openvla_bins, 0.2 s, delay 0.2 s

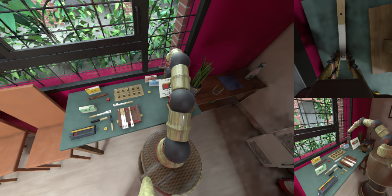R 208 -214 1182, 0 54 84, 11 84 -54, 21. Base. Camera 906, 0 -54 -84

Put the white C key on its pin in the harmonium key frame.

120 120 99 128 120 115 23 128 128 128
